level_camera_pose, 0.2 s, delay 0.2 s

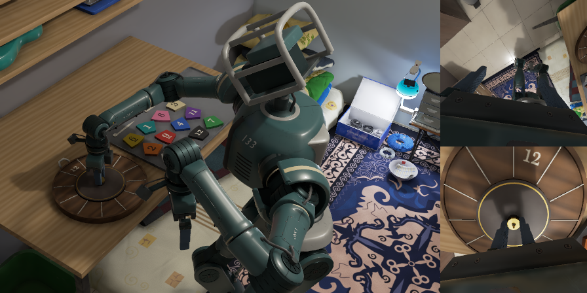R -303 1361 1393, -1 100 0, 11 0 99, 24. L -28 1025 910, 0 100 0, -21 0 98, 110. Base. Camera 1412, 4 65 76, 100 -6 0
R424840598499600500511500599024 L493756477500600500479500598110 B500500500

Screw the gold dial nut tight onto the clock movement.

R425841598499600500584501554000
